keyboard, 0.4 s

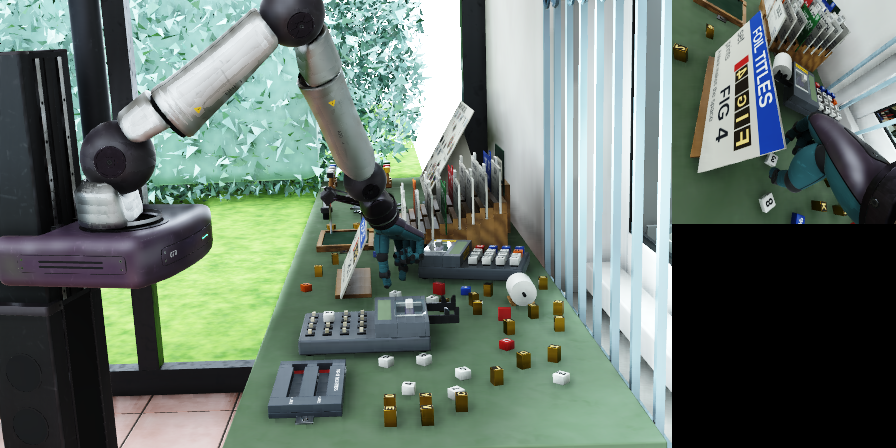R 90 458 1657, 0 100 0, 57 0 82, 24, tips 15 19 125, 15 74 126, 7 44 74, -10 40 66, -21 39 60. Base. Camera 501, -1 21 98, 100 5 0

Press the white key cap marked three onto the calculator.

> f20 x13 thumb 0 6 0 index 0 -8 0
